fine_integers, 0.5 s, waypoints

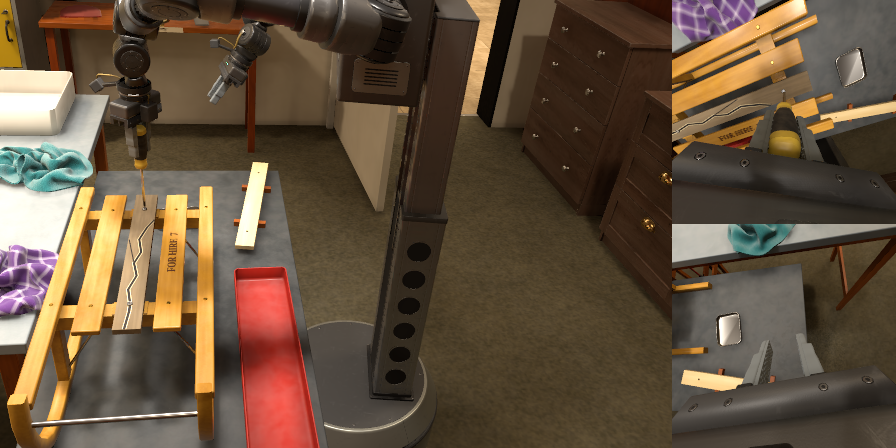R 479 -341 995, 55 17 -82, 30 -95 1, 34. L 555 191 1081, 0 0 -100, -42 -91 0, 29. Base. Camera 179 1481 1744, -5 -84 -54, -100 0 8
47888,-34061,99509,-28820,-4476,-9107,3433,55464,19132,108056,30654,-6788,-32,2877,0,0,0

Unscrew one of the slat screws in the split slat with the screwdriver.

47890,-34042,99519,-28821,-4475,-9106,3433,55475,19253,108104,21821,-22545,30,23,0,0,2
